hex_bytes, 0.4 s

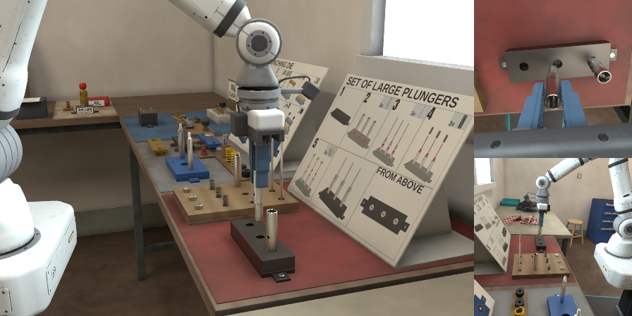R 33 264 850, 0 100 1, 29 1 -96, 17. Camera 392, 0 26 97, 100 2 0

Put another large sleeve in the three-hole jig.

7F581D804800800800FFE
